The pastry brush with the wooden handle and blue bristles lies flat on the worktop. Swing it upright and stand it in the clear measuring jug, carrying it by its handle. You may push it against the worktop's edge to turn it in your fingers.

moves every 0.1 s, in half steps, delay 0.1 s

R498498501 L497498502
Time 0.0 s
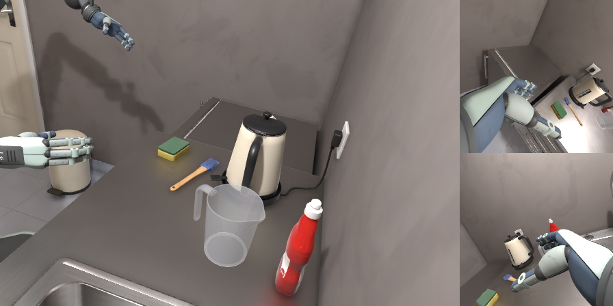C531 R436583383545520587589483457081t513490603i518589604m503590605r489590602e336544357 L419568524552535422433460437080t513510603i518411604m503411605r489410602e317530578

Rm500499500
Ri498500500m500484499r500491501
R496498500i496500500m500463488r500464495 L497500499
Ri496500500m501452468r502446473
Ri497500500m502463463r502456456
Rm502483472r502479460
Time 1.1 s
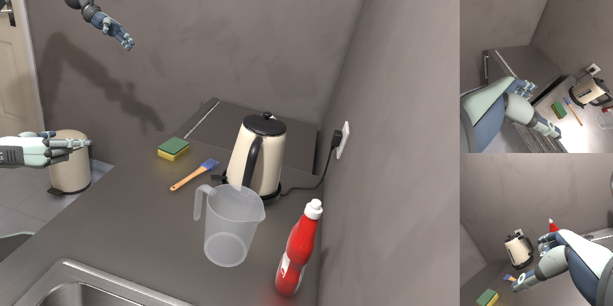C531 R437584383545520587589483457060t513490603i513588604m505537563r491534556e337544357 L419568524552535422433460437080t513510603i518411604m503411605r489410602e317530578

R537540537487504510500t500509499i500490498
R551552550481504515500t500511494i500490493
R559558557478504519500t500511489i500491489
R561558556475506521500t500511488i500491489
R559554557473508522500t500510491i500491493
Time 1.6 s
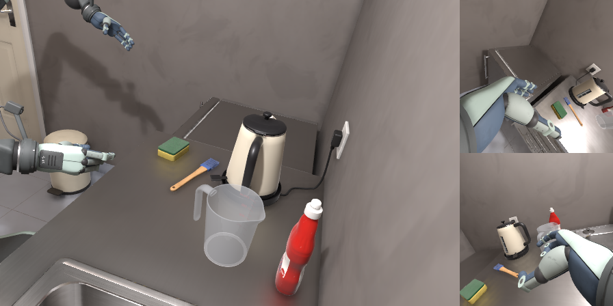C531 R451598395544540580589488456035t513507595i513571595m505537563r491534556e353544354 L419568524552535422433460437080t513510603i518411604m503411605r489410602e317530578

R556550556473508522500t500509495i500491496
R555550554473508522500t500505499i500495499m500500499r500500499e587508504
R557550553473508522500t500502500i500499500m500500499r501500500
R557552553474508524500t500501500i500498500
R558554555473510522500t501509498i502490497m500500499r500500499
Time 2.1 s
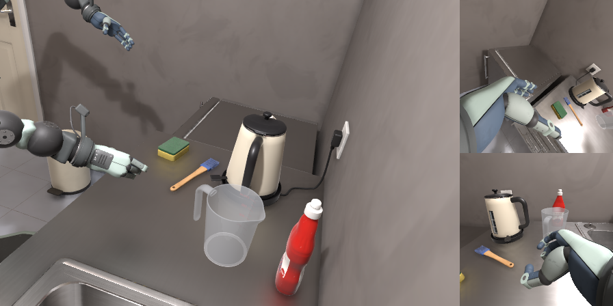C531 R467613408539566565588496452023t513515591i513564592m505537562r492534555e376548355 L419568524552535422433460437080t513510603i518411604m503411605r489410602e317530578

R555558554475510521500t500499500i500499500m500500501r499500500
R552564553477508520500t500500499i500499500m500500501
R544564546477508517500t500497500i499505501r500500501
R533558539482506512500
R520546528489504509500
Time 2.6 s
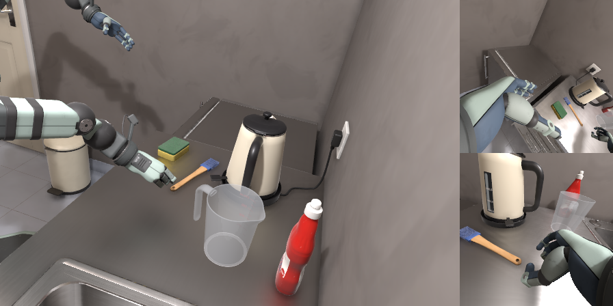C531 R480629420531582548584500446020t513516590i514562591m505537563r491534556e399572362 L419568524552535422433460437080t513510603i518411604m503411605r489410602e317530578

R510536517493502504500
R502522508
hold
hold
hold
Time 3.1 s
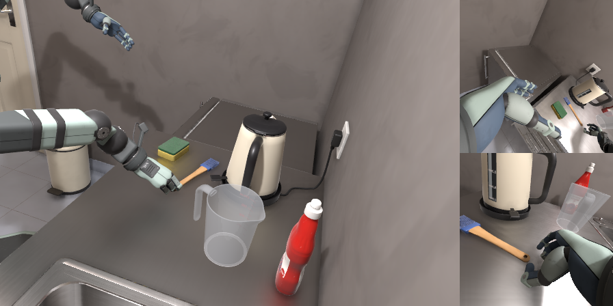C531 R482635422530584545583500445021t513516590i514563591m505537563r492534556e402577365 L419568524552535422433460437080t513510603i518411604m503411605r489410602e317530578

hold
hold
R496498500
R494496501
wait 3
R510502513
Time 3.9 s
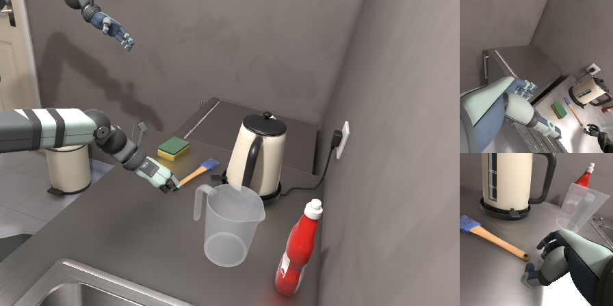C531 R481635423530584545583500445021t513516590i514563591m505537563r492534556e402576365 L419568524552535422433460437080t513510603i518411604m503411605r489410602e317530578

R521508525
R526518531500502500500
R522524527e526524527
R511524517e517514518
R503516505e507508508
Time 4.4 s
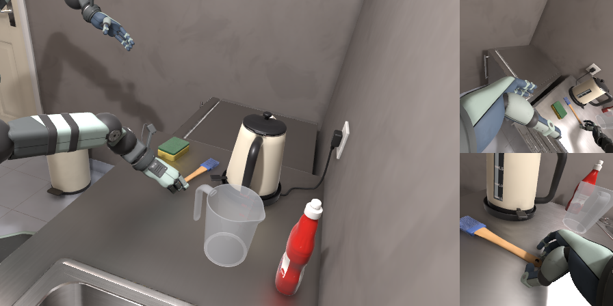C531 R487639428530584545583500444021t513516590i514563591m505537563r492534556e408582370 L419568524552535422433460437080t513510603i518411604m503411605r489410602e317530578

R496514500e502506503
R497510499e502506503
R498504501e502506503
Rt500500501i500500501
hold
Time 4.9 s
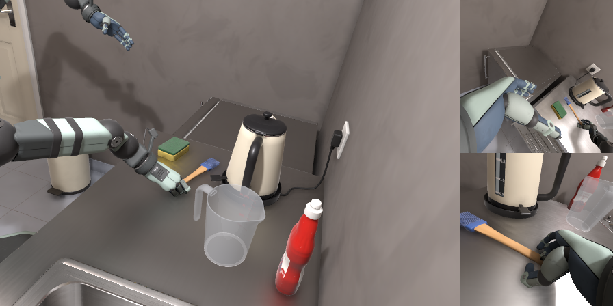C531 R487641428531584545583500444021t514516590i514563591m505537562r492534556e408583371 L419568524552535422433460437080t513510603i518411604m503411605r489410602e317530578

Rt500501501i500499501
Rt500505500i500496500
Ri500495500
hold
Rt500503500i501495500
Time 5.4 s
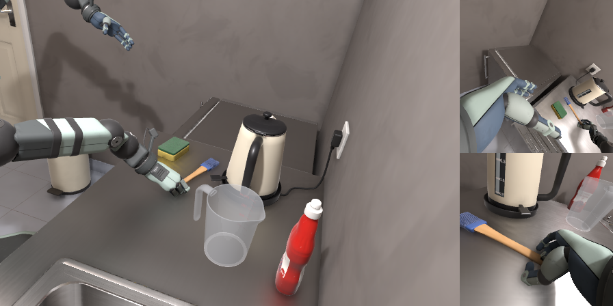C531 R487641428531584545583500444016t514519590i514559591m505537562r492534556e408583371 L419568524552535422433460437080t513510603i518411604m503411605r489410602e317530578

Ri501496500
Rt500502500i501496500
Rt499503500i500496500
Rt500503500i500496500
Rt500504500i500496500
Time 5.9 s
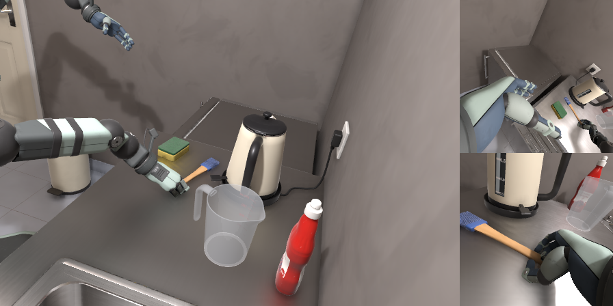C531 R487641428531584545583500444010t515523590i515553591m505537562r492534556e408583371 L419568524552535422433460437080t513510603i518411604m503411605r489410602e317530578

Rt500504500i500501500
Rt499500500i500499500
Rt499501499i500497499m500500499r500500499
Rt500503499i501494498m500500497r500500497
Rt500505498i501494497
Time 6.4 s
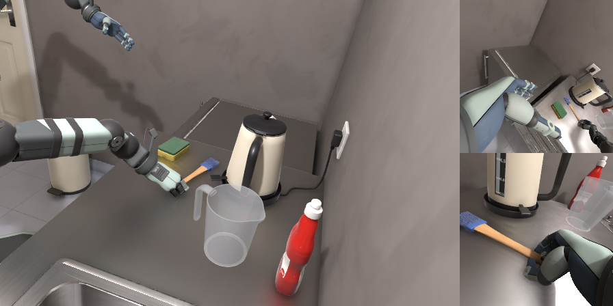C531 R488641428531584545583500444007t515524590i515551591m505537561r492534555e408583371 L419568524552535422433460437080t513510603i518411604m503411605r489410602e317530578

Rm500500497
Rt500506498i501494498m500500497r500500498
Rr500500498
Rm500500497r500500498
hold
R496496497497500502500m500500498r500500498
R494490497495500503500m500500498
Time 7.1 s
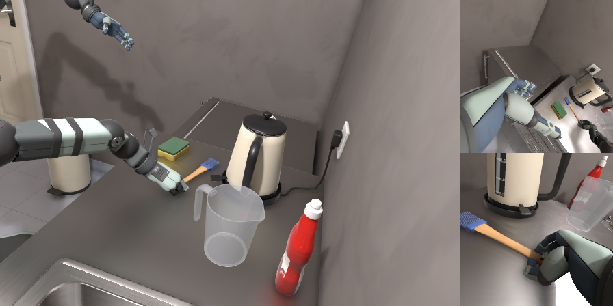C531 R487641428531584545583500444006t515525590i515551591m505537556r492534551e408583371 L419568524552535422433460437080t513510603i518411604m503411605r489410602e317530578

R494484497492500507500t500505498i501495498m500500498r500501498
R493480492489500509500t500503499i501497499m500501498r500501498
R491474489483500510500t500502499m500501500r500501499
R489470488477498513500m500500502r500501500
R487464484473498517500e532490533
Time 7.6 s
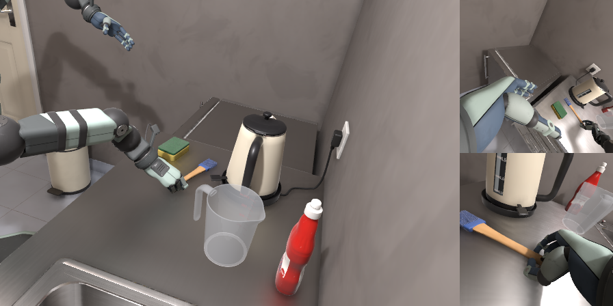C531 R486638426524590535583500444007t515525590i516551592m505538553r492535548e411582374 L419568523552535422433460437080t513510603i518411604m503411605r489410602e317530578

R488460482471500518500t500503499i500496498e538478539
R490466485475500516500t500504498i500495497m500500499e535470538
R491474491480500513500r500500499e530458529
R492478490484500509500m500501498e522446522
R494478490486500508500t500502499i500497499e517438523
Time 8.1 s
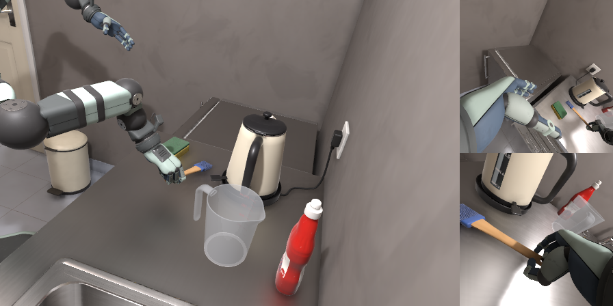C531 R483630422511598516583500444006t515525590i515551591m505537554r492536548e418573381 L419568524552535422433460437080t513510603i518411604m503411605r489410602e317530578

R491480489485500510500m500500501r500500501e515432526
R490474487480500513500e516420537
R490470483476500514500m500499502r500500502e513416543
R490464478474500515500e510416551
R488460475471500518500m500500501e509420561
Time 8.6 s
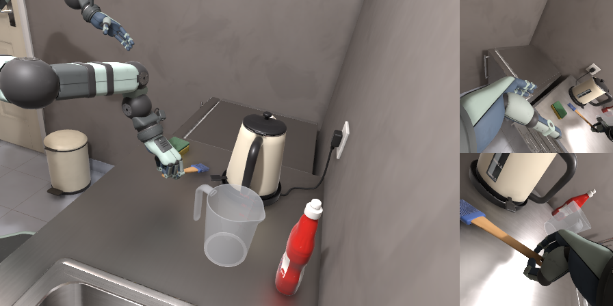C531 R480625418500600500583500445006t515525590i515551592m505537555r492535549e421553390 L419568524552535422433460437080t513510603i518411604m503411605r489410602e317530578

R488456475468502520500e509424573
R488458475466502521500e506432581
R489458476466500521500e503442583
R491456475466500521500e501454584
R491456475467500523500e499466585
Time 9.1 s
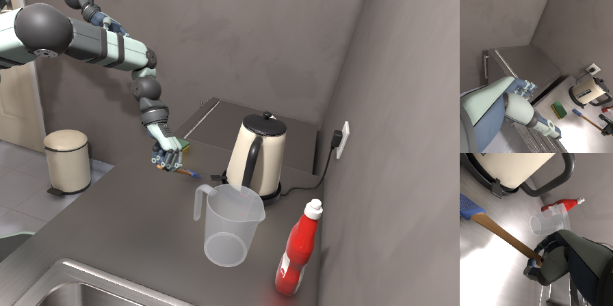C531 R477614411482594473583500444006t515525590i515551592m505537556r492535550e421536409 L419568524552535422433460437080t513510603i518411604m503411605r489410602e317530578

R492456477467500523500e499476585
R493456479466500521500e498486583
R493458479468498520500e500494578
R495458478468496520500e498500570
R495456478468492520500e494500563
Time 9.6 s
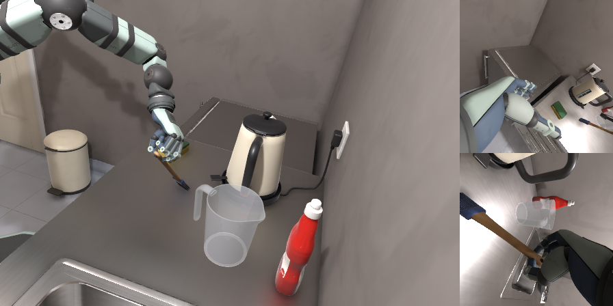C531 R475603404465577447584500445007t515525590i515551592m505537556r492535550e420532428 L419568524552535422433460437080t513510603i518411604m503411605r489410602e317530578

R497452474470488519500e489496554
R499444469470484517500e482486546
R501434465475480512500e472470536
R507422459482476508500e462454521
R513416454489472504500e458446494
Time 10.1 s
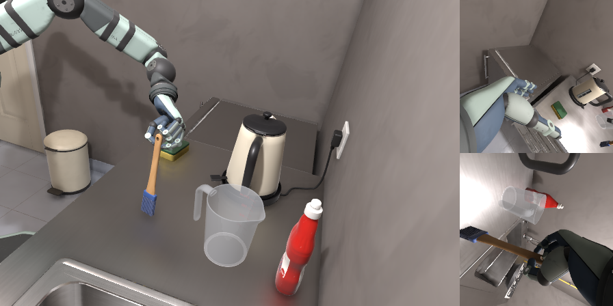C531 R476588396465556425590500457006t515525590i515551592m505537556r492535550e414525438 L419568524552535422433460437080t513510603i518411604m503411605r489410602e317530578

R519414453497468502500e457444469
R529420454500466500500e460452453
R540422457500466500500e468464451
R549428461500466500500
R558434465500466500500
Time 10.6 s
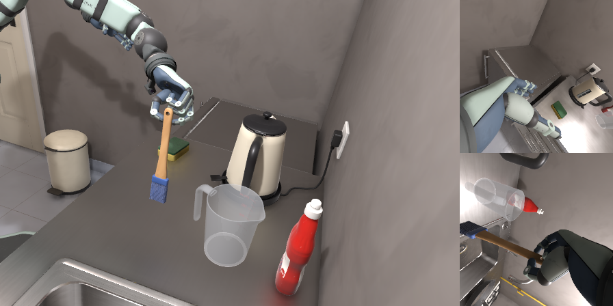C531 R485567384487553416599501485006t515525590i515551592m505537556r492535550e404513427 L419568524552535422433460437080t513510603i518411604m503411605r489410602e317530578

R567442468500466500500
R575450470499466498500
R581458473499466498500t501503499i501496498
R588468476500466500500i501495497m500500499r500500499
R589478478500470500500t500504499i501494497m500500498r500500498
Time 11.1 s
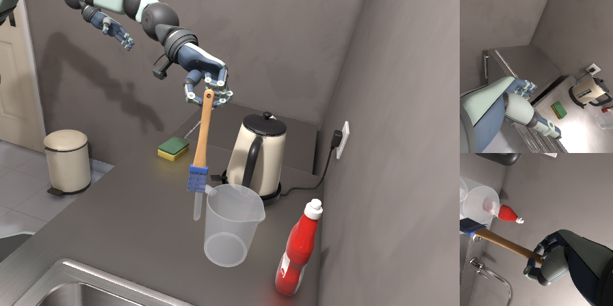C531 R506554376513553416599500516006t515525590i515551592m505537556r492535550e408516417 L419568524552535422433460437080t513510603i518411604m503411605r489410602e317530578

R582490482500476500500t500505498
R569498489500480500500t500506498i501494497m500501498r500501498
R553502493500486500500
R534500495499490498500t500507498i501493497
R512500498
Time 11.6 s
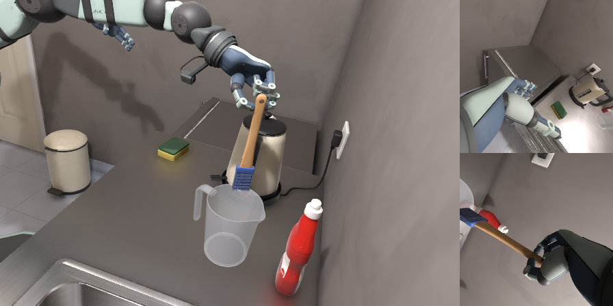C531 R525552372528553420594501533007t516525590i515550592m505538553r492536547e419531414 L419568524552535422433460437080t513510603i518411604m503411605r489410602e317530578

Rt500504498i501495497
Rt500502499i501496498r500499501
Rm500499501
R497498502m500499502r500499502
R497500502
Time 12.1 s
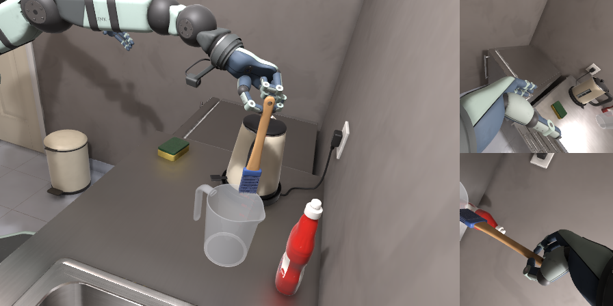C531 R526552372529553420594500535006t516525591i515550592m505538554r492536548e420532414 L419568524552535422433460437080t513510603i518411604m503411605r489410602e317530578

R487512498
R476526495
R476550495
R482572496
R490588499
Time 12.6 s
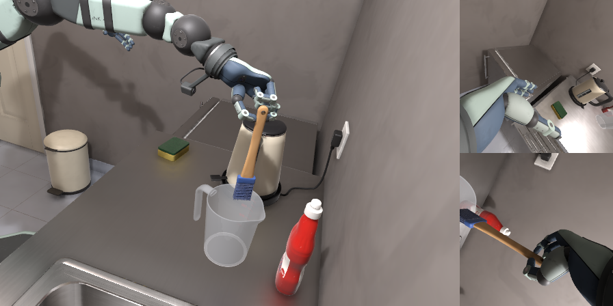C531 R523561371529553420594500535006t516525591i515550592m505537555r492535549e417528411 L419568524552535422433460437080t513510603i518411604m503411605r489410602e317530578

R496592500
R497592502503500501500
R497588502
R496576500e518534492
R496566500
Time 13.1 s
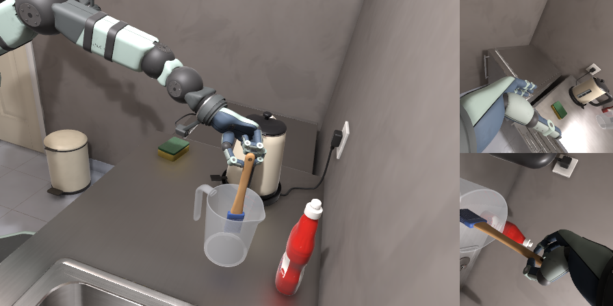C531 R523585371529553420594500534006t516525591i515550592m505537555r492535549e420534409 L419568524552535422433460437080t513510603i518411604m503411605r489410602e317530578

R496550500
R497536502
R496522500
R498512497
R505504484
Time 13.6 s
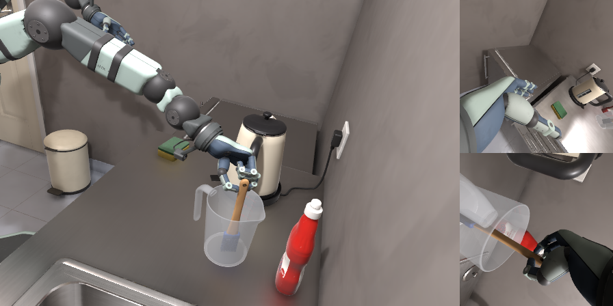C531 R523596371529553420594500534006t516525591i515550592m505537555r492535549e423539409 L419568524552535422433460437080t513510603i518411604m503411605r489410602e317530578

R510502472
R511504466
R512506468t499502499i500497498m500500501r500500501
R507504480t500501500i500499500
Rt501500500i500501500m500500499r500500499
